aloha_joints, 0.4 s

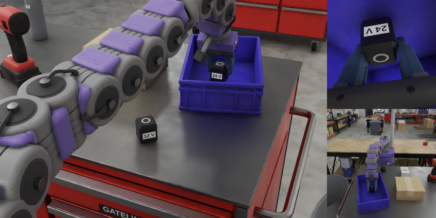R joints 10 28 10 -3 3 28 -12, 781 -327 57, 38 -12 -92, 30 95 0, 46. Torso joints 262. Camera -268 -290 578, 84 10 -53, 10 -99 -2
[0.181, 0.492, 0.167, -0.049, 0.052, 0.486, -0.208, 0.49, 0.262]

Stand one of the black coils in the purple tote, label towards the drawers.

[0.174, 0.494, 0.172, -0.036, 0.056, 0.466, -0.214, 0.39, 0.262]
